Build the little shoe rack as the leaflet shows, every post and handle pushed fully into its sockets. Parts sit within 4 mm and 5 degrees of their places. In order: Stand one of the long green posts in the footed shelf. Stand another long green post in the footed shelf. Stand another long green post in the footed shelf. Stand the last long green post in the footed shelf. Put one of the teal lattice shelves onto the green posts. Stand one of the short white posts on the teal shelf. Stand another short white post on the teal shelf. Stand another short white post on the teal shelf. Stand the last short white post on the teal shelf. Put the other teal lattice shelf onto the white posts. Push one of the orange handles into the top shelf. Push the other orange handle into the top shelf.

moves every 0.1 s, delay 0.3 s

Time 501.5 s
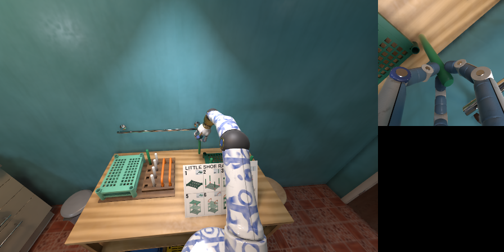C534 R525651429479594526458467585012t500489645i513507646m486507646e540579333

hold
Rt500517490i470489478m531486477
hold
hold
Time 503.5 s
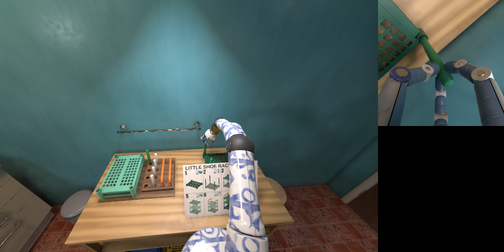C534 R534663433476591534459459581012t500489645i513508646m486508646e546582334

Rt500504498i491497496m509496496
R500502500t500499500i500500501m499500500
R500501500t500498500i501500500m499500500
Rt500498500i501500500m499500500
R500500500t500497500i501501499m499501499
Rt500493501i504503500m496503500
Rt500486502i511507500m490506500
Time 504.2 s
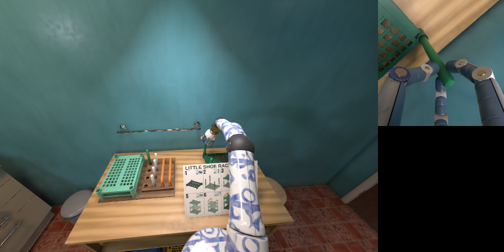C534 R534663433476591534459459581016t500488645i515508647m483509647e546582333

Rt500487501i510505500m492505500
Rt500491501i507503500m495503500
hold
hold
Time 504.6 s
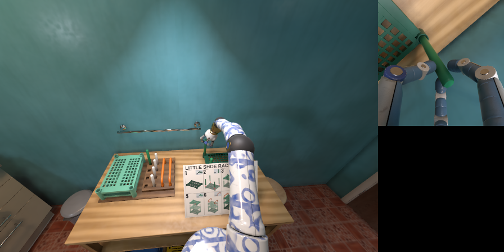C534 R534663433476591533459459582032t500477646i521513646m478513646e546582334

Rt500499500
R500498500t500496500i502502500m498502500
R500491500t500496500i503502500m497502500
R500483499
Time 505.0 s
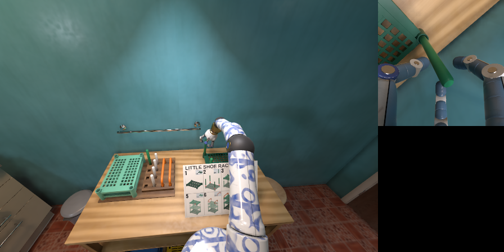C534 R534663433476591533459459582041t500472647i525514646m475514646e546582334

R500479499t500498500
R499478499
R494481498
R488484494499501501500
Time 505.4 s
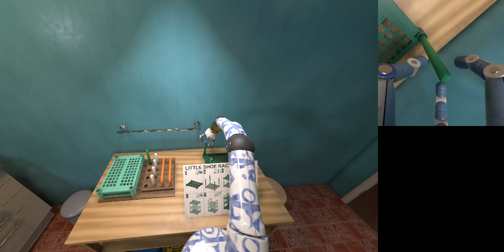C534 R534658432476591534459459582048t500468647i528516646m472516646e546579332

R475491488499503501500
R463496484500504501500e479478487
R454500481500503502500e475479487
R450501483500503502500e475484489
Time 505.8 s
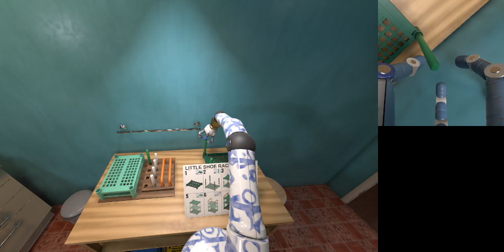C534 R528650430476591534461459583049t500467647i528516646m472516646e543574329

R448502485
R447503487499501501500
R447503489499501501500
R447503491
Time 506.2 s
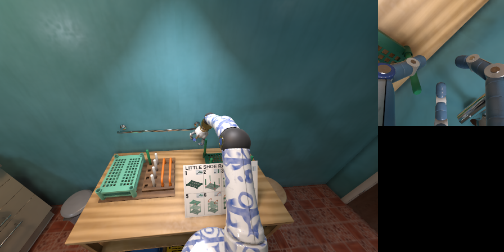C534 R510651424476591535465458584049t500467647i528516646m472516646e532567325

R446503492
R446503492
R447502492
R447501492
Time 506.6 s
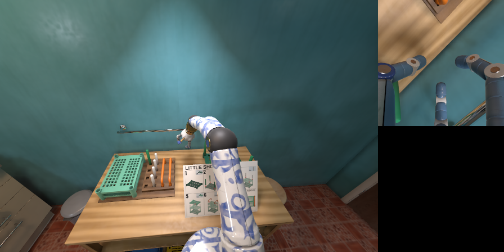C534 R487652419475591534467459585049t500467647i528516646m472516646e520568324

R446502493
R446502493501499500500
R447502492
R447502492500500500500
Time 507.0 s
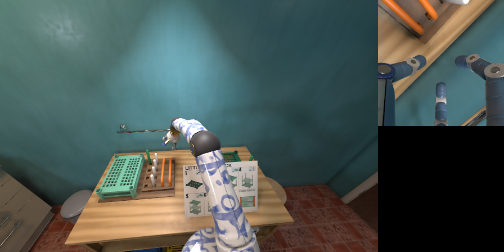C534 R464653416476591534467459585049t500467647i528516646m472516646e507572323

R448502492
R451502492
R461501494501501501500
R474501496
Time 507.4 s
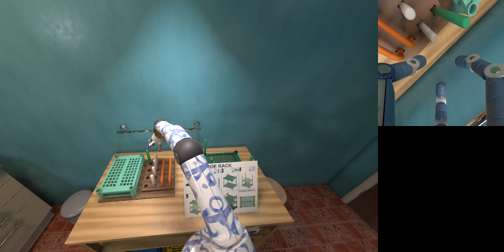C534 R441654413476591534466459585049t500467647i528516646m472516646e494582323

R487500498
hold
R500500500
hold
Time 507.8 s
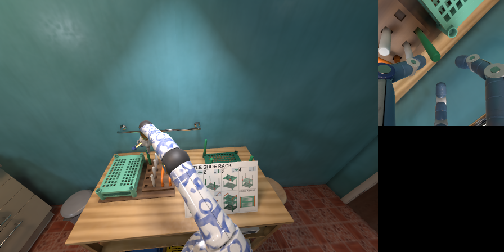C534 R426655411476591535467459585049t500467647i528516646m472516646e487590323

R500501500t500503500i498499500m502499500
R501506500t500508500i493496500m507496500
R501514500t500512500i490494500m510494500
R501521500t500512500i490494500m510494500
R501524500t500512500i490494500m510494500
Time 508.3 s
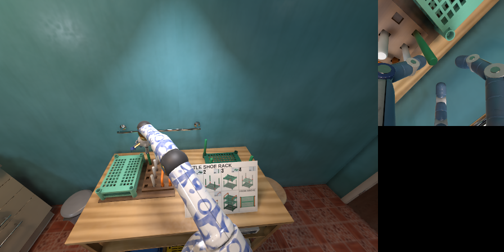C534 R425655411476591535467458585047t500468647i527516646m473516646e487590323

R501522500t500511500i490494500m510494500
R501516500t500506498i492496497m508495497
R500509500t500513493i482490489m518490489
R500505500t500519488i472484479m528484479
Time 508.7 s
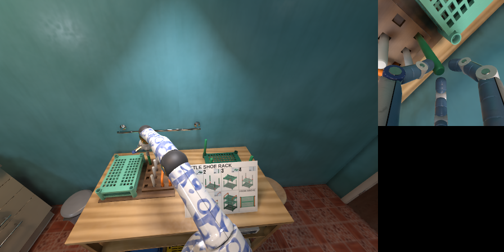C534 R426664411476591535467459585020t500483647i516509647m484509647e487592323

Rt500519488i471484478m529484478
hold
R500500500t500517490i472485479
R500492500
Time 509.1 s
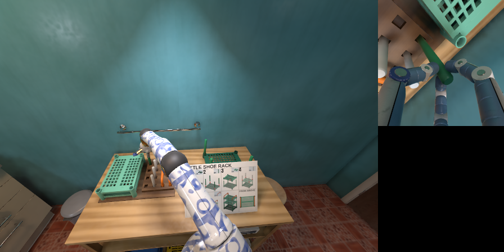C534 R426667411476590535467458585012t500489644i514507646m486508646e486593324

R500481500i471486479
R501468499
R503461499
R507453500499503500500
R511449501499506500500
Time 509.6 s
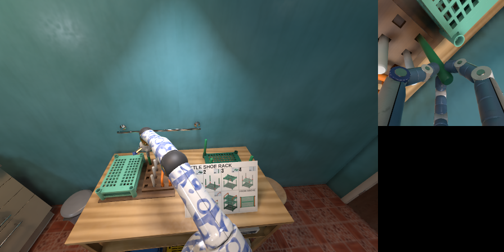C534 R426662411476591535467459585012t500489644i513507646m486508646e487590323

R516448501499507499500
R523452501499508499500i471487479m530485478
R535468502498509499500
R547485502498510499500
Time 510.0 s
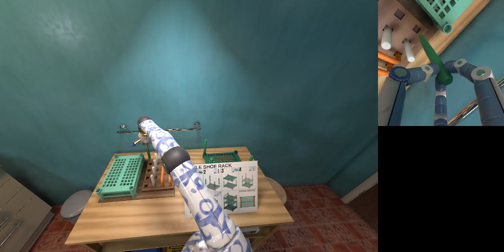C534 R429642411478591536472459587012t500489644i513507646m486507646e490584321

R553498503499509499500
R554505503499508499500
R554509503498507499500
R555510503498507499500
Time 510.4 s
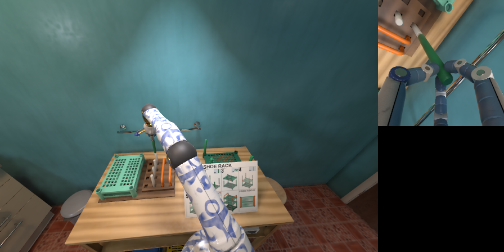C534 R446631412483592537483461590012t500489644i513507646m486507646e498571317

R555510503499508499500t500516490i470488478m530486477
R554510503499508499500
R553511503498508499500
R554510503498508499500
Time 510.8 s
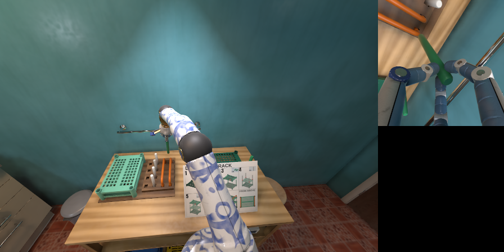C534 R469634413488592537493463592012t500489644i513507646m486507646e508563315

R554510503499508499500
R554510503499508500500
R553510503498508500500
R554510503498508499500
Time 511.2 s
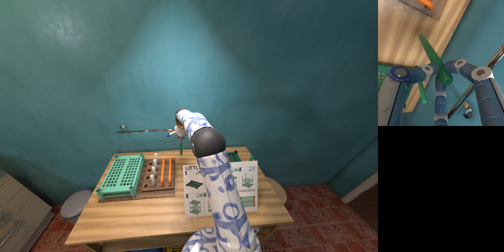C534 R493639414493593536503464593012t500489644i513507645m486507646e516559314

R553510505499508499500
R553511507499507499500t500515491i470488478m530487477
R552511512498508500500
R551510517499508500500
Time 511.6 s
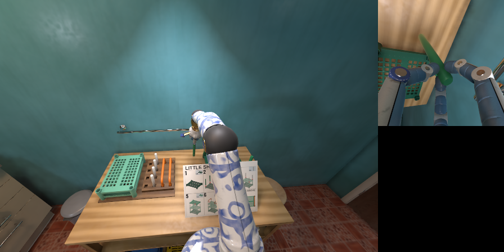C534 R516643415497594535514466593012t500489644i513507645m486507646e524559316

R549511522499508499500
R548511524499508499500
R545511525499507500500
R542509524500507500500
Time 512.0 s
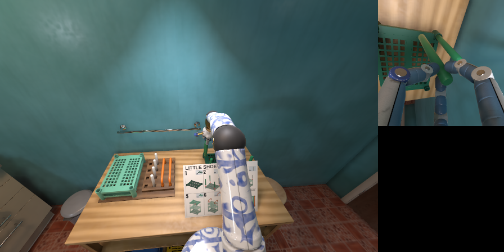C534 R538648421502594533525468591012t500489644i513507645m486508646e532566324

R534507520500506500500
R523505514500504500500t500514493i469488478m531487478
R512503507
R504501502
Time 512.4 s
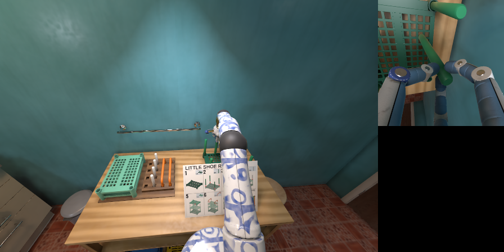C534 R557653431505595530535470589012t500489644i513507645m486508646e540581334

hold
hold
hold
hold
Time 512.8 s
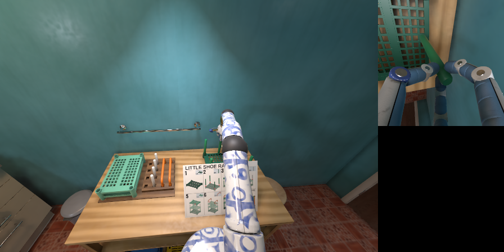C534 R562654434506595530537470588012t500488645i513507645m486507646e542585336

B500493500
B501481500
B501469500
Ri469489477m532488477 B501460499
B501453499
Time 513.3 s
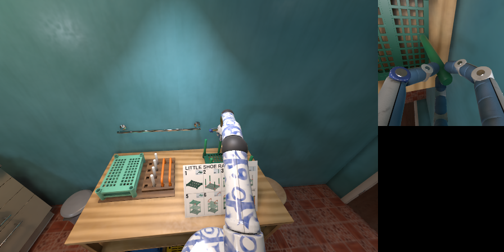C534 R562654434506595530537470588012t500488645i513507645m486507646e544584336

B502450499
B502452500
B501457500
B501466500
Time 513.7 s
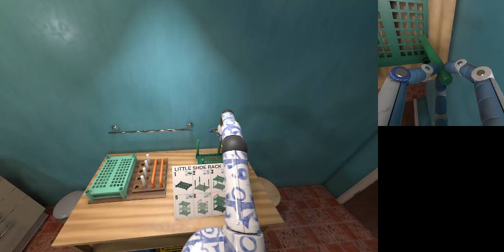C534 R562654434506595530537470588012t500489645i513507645m486508646e545584336

B501478499
hold
Rt500513493
hold
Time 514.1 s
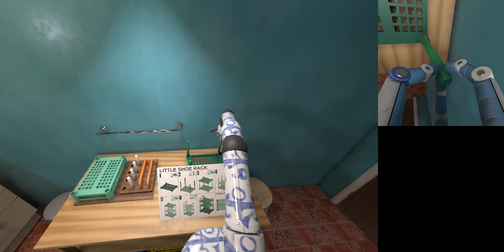C534 R562654434505595530537470588012t500489645i513507645m486508646e542584336

hold
hold
hold
hold
